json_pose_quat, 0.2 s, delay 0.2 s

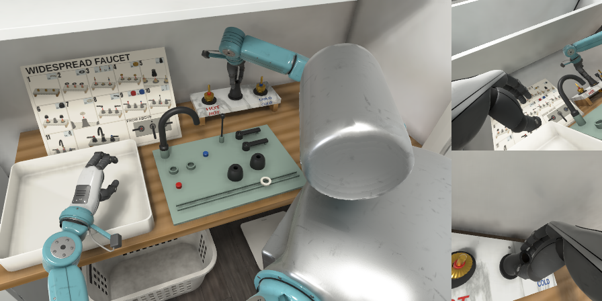R 605 -455 122, 0 0 -100, 29 -96 0, 29, tips 15 25 124, 22 68 125, 3 69 126. L 588 109 148, 35 -78 -52, -37 39 -84, 40, tips 15 -19 124, 21 -75 125, 4 -74 125. Base. Camera 81 375 709, 40 -60 -69, -82 -57 2
{"right": {"position": [0.605, -0.455, 0.122], "rotation": [0.001, 0.989, 0.145, 0.001], "gripper": 0.029, "thumb": [0.015, 0.025, 0.124], "index": [0.022, 0.068, 0.125], "middle": [0.003, 0.069, 0.126]}, "left": {"position": [0.588, 0.109, 0.148], "rotation": [0.061, -0.259, 0.831, -0.488], "gripper": 0.040, "thumb": [0.015, -0.019, 0.124], "index": [0.021, -0.075, 0.125], "middle": [0.004, -0.074, 0.125]}, "base": [0.000, 0.000, 0.000]}

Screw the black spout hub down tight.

{"right": {"position": [0.603, -0.454, 0.121], "rotation": [0.002, 0.880, 0.475, 0.000], "gripper": 0.037, "thumb": [0.015, 0.020, 0.124], "index": [0.022, 0.071, 0.125], "middle": [0.004, 0.073, 0.126]}, "left": {"thumb": [0.014, -0.019, 0.124], "middle": [0.004, -0.075, 0.125]}}
